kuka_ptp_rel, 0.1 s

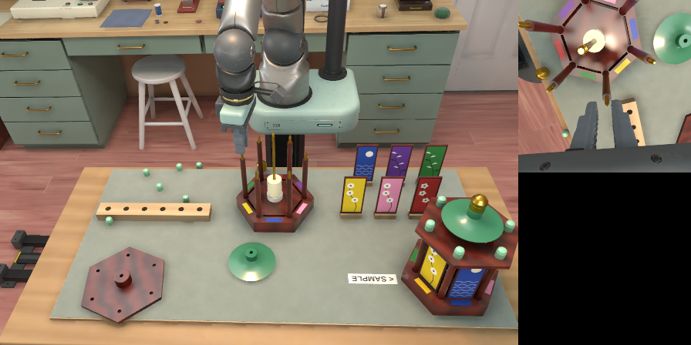R joints 20 8 8 120 -2 51 -91, 427 -91 204, 0 -1 -100, 98 -18 0, 15. Torso joints 519. Camera 1188 8 820, -74 -6 -67, -5 100 -4

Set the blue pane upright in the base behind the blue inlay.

PTP_REL {A1 -0.79, A2 -2.55, A3 0.60, A4 1.23, A5 -0.30, A6 1.01, A7 1.06}
